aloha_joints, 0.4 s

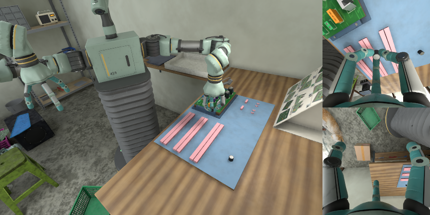R joints 111 59 -75 122 -119 144 104, 354 -281 318, 0 0 -100, 0 100 0, 142, tips 0 -82 147, 71 41 147, -71 41 147. L joints 78 67 -74 109 -133 118 39, 443 382 126, 1 0 -100, 79 61 0, 12, tips 0 14 146, 12 -7 146, -12 -7 146. Torso joints 336. Base. Camera 996 19 624, -79 16 -59, 28 95 -12
[1.368, 1.165, -1.289, 1.895, -2.320, 2.065, 0.680, 0.09, 0.000, 0.014, 0.146, 0.012, -0.007, 0.146, -0.012, -0.007, 0.146, 1.932, 1.022, -1.307, 2.130, -2.071, 2.507, 1.806, 1.00, 0.000, -0.082, 0.147, 0.071, 0.041, 0.147, -0.071, 0.041, 0.147, 0.336, 0.000, 0.000, 0.000]

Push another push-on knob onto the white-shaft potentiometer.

[1.263, 1.533, -1.240, 2.199, -2.199, 1.947, 0.743, 0.00, 0.000, 0.001, 0.140, -0.003, 0.001, 0.137, 0.004, 0.004, 0.136, 1.932, 1.021, -1.308, 2.128, -2.072, 2.507, 1.805, 1.00, 0.000, -0.082, 0.147, 0.071, 0.041, 0.147, -0.071, 0.041, 0.147, 0.336, 0.000, 0.000, 0.000]
